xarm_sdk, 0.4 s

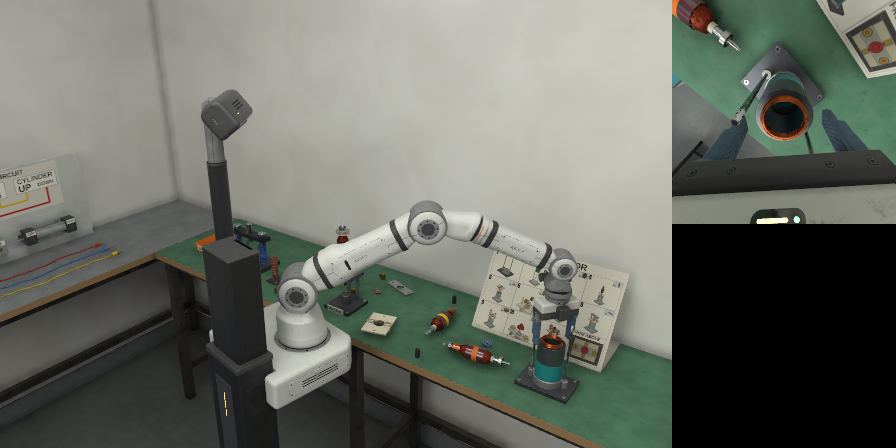R 552 -502 960, 0 -1 -100, 88 -47 0, 90. Base. Camera -795 -1213 1899, 59 71 -38, 77 -64 -3
arm.set_servo_cartesian([552.3, -501.7, 959.5, 179.8, 0.3, 62.2])
arm.set_gripper_position(694)
base.move(0.0, 0.0, 0.0)

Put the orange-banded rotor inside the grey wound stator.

arm.set_servo_cartesian([544.2, -471.8, 1016.8, 179.3, 1.9, 65.1])
base.move(-0.1, 0.0, 0.0)
